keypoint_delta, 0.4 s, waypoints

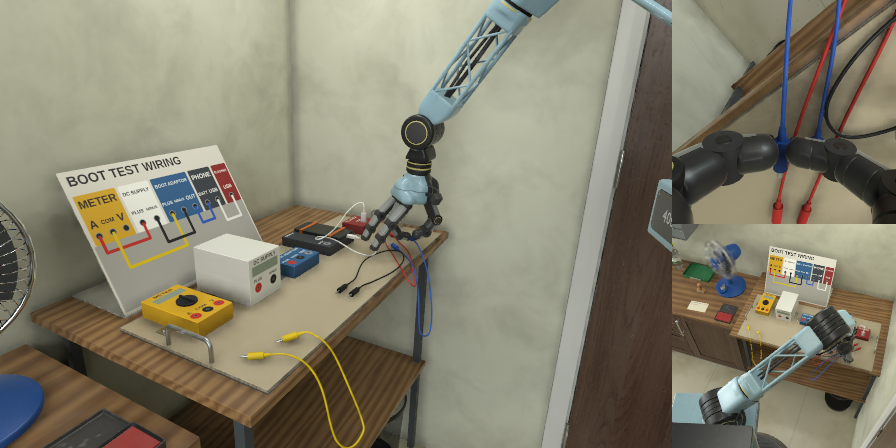R 194 408 1111, -4 100 7, -95 -1 -32, 4, tips 0 -16 158, 30 114 166, 0 11 160, -30 113 166. Base. Camera 452, 0 32 95, 100 0 0

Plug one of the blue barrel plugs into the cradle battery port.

R500500501495501498503501501t500508495i500495503m500488492r500497502 B500500500
